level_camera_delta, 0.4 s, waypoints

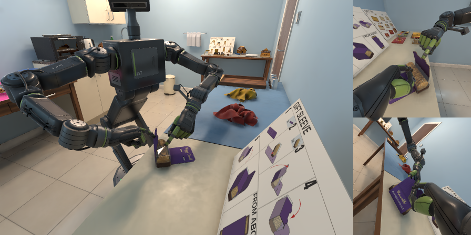R -125 377 504, 46 88 12, 66 -44 61, 0, tips 33 78 94, 28 110 121, 5 40 64, -10 37 59, -22 37 55. L -33 403 623, -60 80 -3, -2 3 100, 0, tips 32 -78 94, 30 -110 121, 6 -40 64, -10 -38 59, -22 -38 55. Base. Camera 1232, -1 45 89, 100 2 0

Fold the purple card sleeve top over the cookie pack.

R523513505500500500500t501500501i501501500m500501500r500500500l500500500 L499501501502500500500t500500500i497505502m500500500r500500500l500500500 B500500500
